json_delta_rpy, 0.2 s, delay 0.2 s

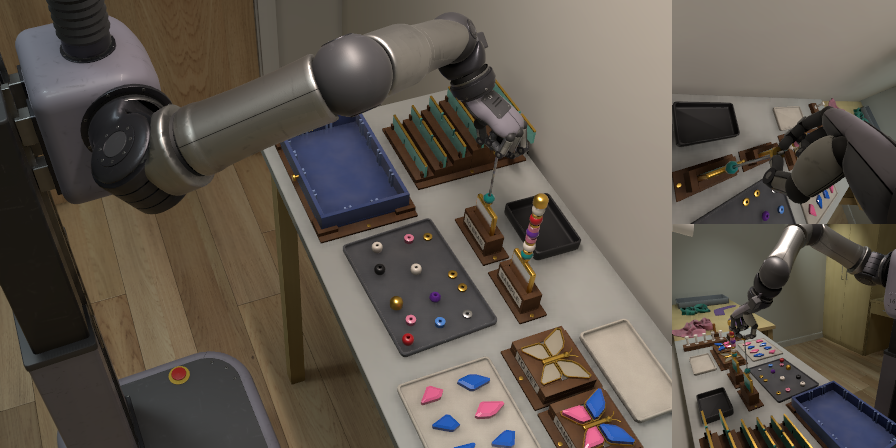R 585 -170 200, 0 0 -100, 50 -87 0, 4, tips 15 27 91, 15 49 92, 6 38 53, -8 36 47. Base. Camera -2 -937 1088, 26 61 -75, 92 -39 0

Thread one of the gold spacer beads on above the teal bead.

{"arm": {"position": {"x": 0.1, "y": -0.8, "z": 1.1}, "grip": 0.16, "thumb": {"thumb_x": -0.1, "thumb_y": -4.7, "thumb_z": 0.8}, "index": {"index_x": -1.1, "index_y": 5.2, "index_z": -0.1}, "middle": {"middle_x": 0.0, "middle_y": -1.0, "middle_z": 3.1}, "ring": {"ring_x": 0.0, "ring_y": -1.0, "ring_z": 2.1}}}
